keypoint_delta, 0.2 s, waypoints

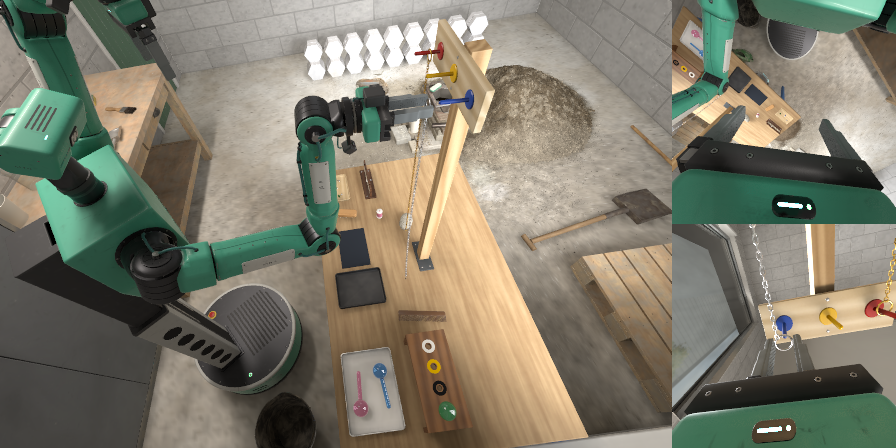R 124 375 504, 99 4 12, -12 1 99, 27. L -413 307 639, 0 100 0, -66 0 75, 110. Camera 1939, -9 83 55, 99 11 0

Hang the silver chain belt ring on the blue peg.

R509499502497501527504501474 L500500500500500500500500500
